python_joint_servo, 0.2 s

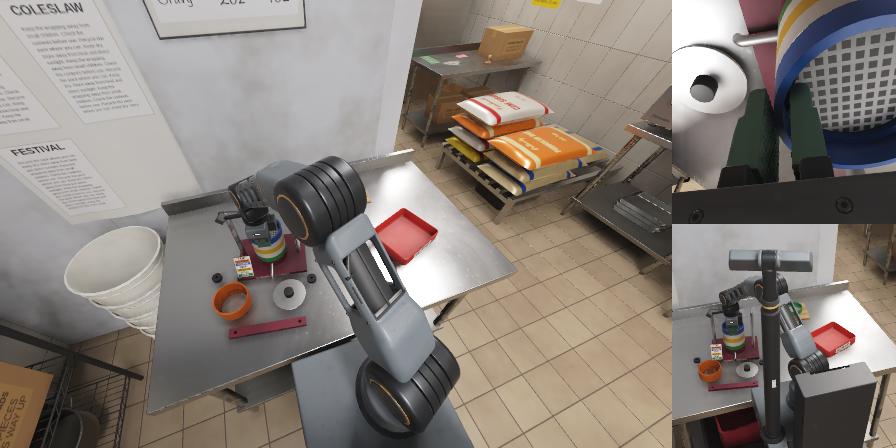R joints -24 36 91 0 53 -57, 520 205 155, 0 0 -100, 99 -16 0, 12. Torso joints 581. Base. Head -18 48. Camera 15 142 747, 63 -21 -75, -31 -95 0
arm.servo_j([-0.417, 0.628, 1.592, 0.005, 0.919, -0.996])
arm.gripper.move(0.012)
torso.move(0.581)
base.move(0.000, 0.000, 0.000)
head.move(-0.317, 0.843)

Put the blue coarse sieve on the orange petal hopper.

arm.gripper.move(0.000)
